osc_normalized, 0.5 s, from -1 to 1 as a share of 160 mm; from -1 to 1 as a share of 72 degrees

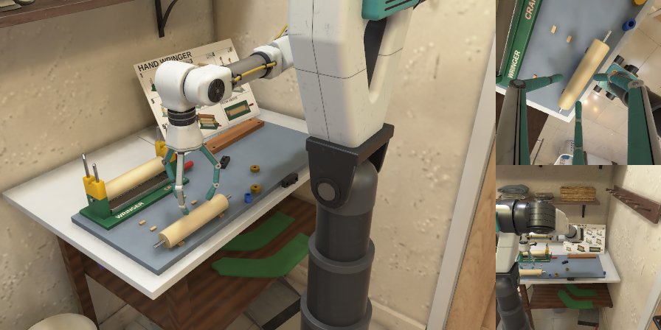R 388 13 98, 0 0 -100, -100 -1 0, 71, tips 0 -42 200, 37 21 199, -36 21 200. Base. Camera -306 624 706, 56 -67 -49, -77 -63 -3

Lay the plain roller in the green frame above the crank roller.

[-0.032, -0.012, -0.098, 0.000, 0.000, 0.000, 0.18, 0.000, 0.000, 0.000, 0.000, 0.000, 0.000, 0.000, 0.000, 0.000, 0.000, 0.000, 0.000]
